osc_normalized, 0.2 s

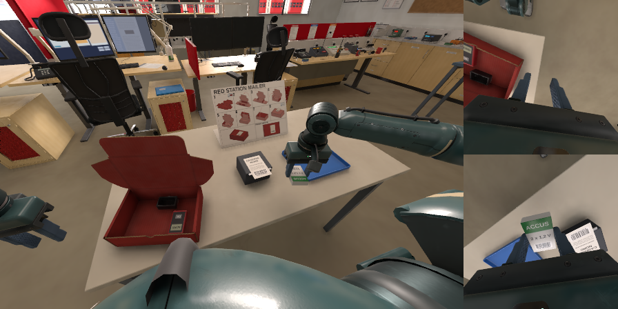R 369 -322 155, 4 -4 -100, 29 96 -3, 50. L 345 346 172, 0 -1 -100, 0 100 -1, 40. Base. Head -16 43. Camera 109 -23 548, 70 -20 -68, -27 -96 0

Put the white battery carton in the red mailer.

[-0.176, 0.171, 0.051, 0.023, 0.037, 0.208, 0.13, 0.000, 0.000, 0.000, 0.000, 0.000, 0.000, 0.27, 0.000, 0.000, 0.000, 0.000, 0.000]
